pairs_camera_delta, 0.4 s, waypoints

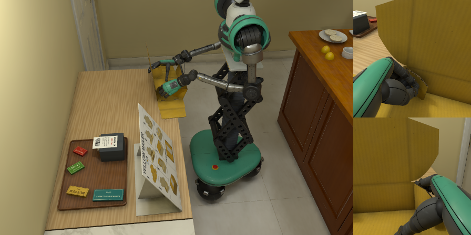R -116 -263 2122, -44 90 -5, -89 -44 -10, 96, tips 17 -12 123, 21 106 124, 4 106 126, -13 107 122, -28 105 102. L -87 -159 1978, -46 23 86, 76 -39 51, 0, tips 14 -43 123, 21 -51 125, 4 -49 125, -12 -51 122, -28 -53 109. Base. Camera 2126, 0 -75 -66

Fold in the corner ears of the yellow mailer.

R: position x=+1 y=+11 z=+8 rotation rx=+1.4 ry=-2.5 rz=+3.0 grip=-1 thumb thumb_x=-21 thumb_y=-8 thumb_z=-7 index index_x=+2 index_y=+0 index_z=+0 middle middle_x=+0 middle_y=-1 middle_z=+0 ring ring_x=+0 ring_y=+0 ring_z=+0 little little_x=+0 little_y=+0 little_z=+0 | L: position x=+17 y=-26 z=-16 rotation rx=-0.5 ry=+0.0 rz=+0.0 thumb thumb_x=+3 thumb_y=-11 thumb_z=-4 index index_x=-1 index_y=+8 index_z=-3 middle middle_x=+0 middle_y=+2 middle_z=-1 ring ring_x=+0 ring_y=+0 ring_z=+0 little little_x=+0 little_y=+0 little_z=+0 | base forward=+0 left=+0 turn_left=+0.0
